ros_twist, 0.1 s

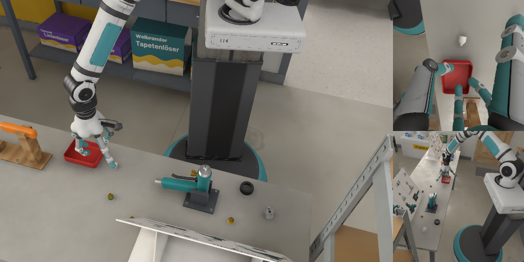R 419 -461 878, 0 0 -100, 41 -91 0, 42, tips 0 -29 146, 111 -36 131, 17 24 147, -17 23 147, -110 -36 131. Base. Camera 1163 -165 1779, -68 3 -73, -1 100 6

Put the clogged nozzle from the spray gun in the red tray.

twist: {linear: {x: 0.028, y: 0.085, z: -0.023}, angular: {x: 0.00, y: 0.01, z: 1.27}}
gripper: {position: 0.044}
thumb: {thumb_x: 0.000, thumb_y: 0.000, thumb_z: 0.000}
index: {index_x: 0.000, index_y: 0.000, index_z: 0.000}
middle: {middle_x: 0.000, middle_y: 0.000, middle_z: 0.000}
ring: {ring_x: 0.000, ring_y: 0.000, ring_z: 0.000}
little: {little_x: 0.000, little_y: 0.000, little_z: 0.000}
cmd_vel: {linear: {x: 0.000, y: 0.000}, angular: {z: 0.00}}
